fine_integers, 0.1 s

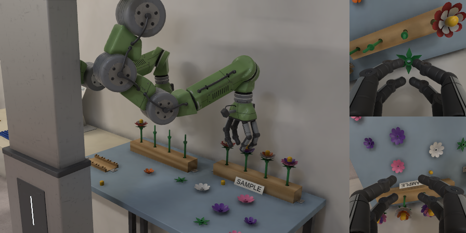R 391 -361 976, 0 0 -100, 24 97 0, 36, tips 18 -26 147, 18 26 147, -18 26 147, -18 -26 147. L 539 87 955, 11 -4 -99, 41 91 0, 14, tips 18 16 147, 18 -15 146, -18 -10 145, -18 10 145. Base. Camera -741 -971 1453, 75 59 -29, 62 -78 1
39119,-36060,97591,-3745,-31166,38,3646,1845,-2639,14694,1842,2607,14689,-1842,2634,14674,-1842,-2636,14669,53870,8667,95527,6315,29589,-324,1429,1843,1576,14677,1842,-1453,14650,-1842,-1038,14468,-1842,1049,14487,0,0,0

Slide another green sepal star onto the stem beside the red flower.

39114,-36064,97602,-3745,-31173,48,3684,1845,-2699,14696,1842,2665,14695,-1842,2646,14713,-1842,-2716,14659,50634,9065,97774,8273,29226,-441,0,1843,1196,14550,1842,-918,14477,-1842,-1025,14471,-1842,1017,14474,4,1,0
